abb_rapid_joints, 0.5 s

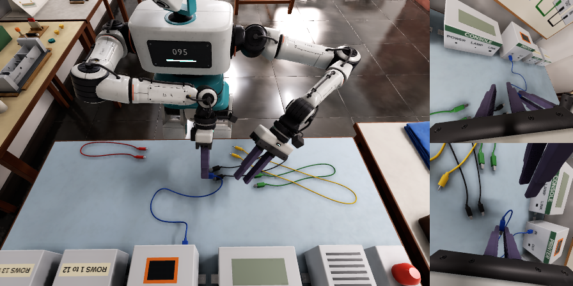R joints 100 -5 -102 99 67 -84 17, 448 98 882, 53 0 -85, 85 2 53, 13. L joints 45 81 -49 124 91 -43 48, 472 221 919, 50 -56 -66, 0 -77 64, 30. Torso joints 298. Base. Camera 781 160 1544, -57 -5 -82, -7 100 -1
T_ROB_R: MoveAbsJ [100.2,-5.5,-102.0,98.6,67.1,-83.9,16.7], vmax, fine, tool0;
T_ROB_R: g_MoveTo 12.8;
T_ROB_L: MoveAbsJ [45.1,81.3,-48.7,124.5,91.1,-42.8,48.3], vmax, fine, tool0;
T_ROB_L: g_MoveTo 29.8;
Set_torso [298.3];
Set_base [0.0,0.0,0.0];

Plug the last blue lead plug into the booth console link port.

T_ROB_R: MoveAbsJ [100.0,6.2,-105.7,103.6,56.8,-54.9,-17.3], vmax, fine, tool0;
T_ROB_R: g_MoveTo 0.0;
T_ROB_L: MoveAbsJ [45.2,81.3,-48.6,124.5,91.1,-42.9,48.4], vmax, fine, tool0;
Set_base [-0.1,0.0,0.0];
